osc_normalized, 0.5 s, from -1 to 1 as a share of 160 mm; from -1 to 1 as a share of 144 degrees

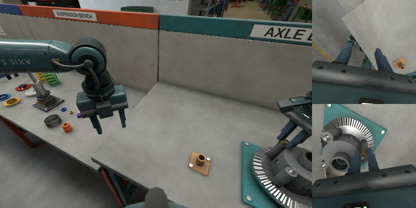R 353 -379 140, 0 -1 -100, 98 21 0, 18. L 385 133 164, 0 0 -100, 36 -93 0, 58. Base. Camera 114 0 475, 77 0 -64, 0 -100 0

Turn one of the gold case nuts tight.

[0.002, -0.003, 0.000, 0.001, 0.002, -0.009, 0.40, 0.000, 0.000, 0.000, 0.000, 0.000, 0.000, -0.06, 0.000, 0.000, 0.000]
